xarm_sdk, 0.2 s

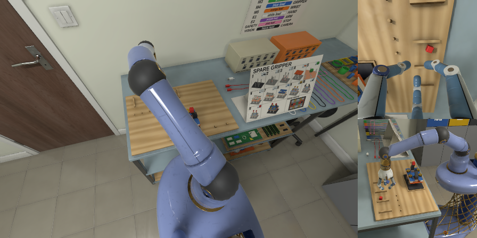R 614 106 103, -1 -2 -100, 85 -53 0, 33, tips 0 -25 146, 21 13 146, -22 12 146. Base. Head -15 57. Camera 7 133 728, 52 -14 -84, -27 -96 0
arm.set_servo_cartesian([613.5, 106.4, 103.1, -179.8, 1.2, 58.0])
arm.set_gripper_position(200)
arm.move_thumb(0.0, -24.6, 146.1)
arm.move_index(21.3, 12.5, 146.3)
arm.move_middle(-21.6, 12.0, 146.2)
base.move(0.0, 0.0, 0.0)
head.move(-15.4, 57.2)

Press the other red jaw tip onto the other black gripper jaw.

arm.set_servo_cartesian([642.7, 124.7, 83.8, -180.1, 0.2, 65.5])
arm.move_thumb(0.0, -24.7, 146.1)
arm.move_index(21.3, 12.6, 146.2)
arm.move_middle(-21.7, 12.1, 146.2)
base.move(-0.1, 0.0, 0.0)
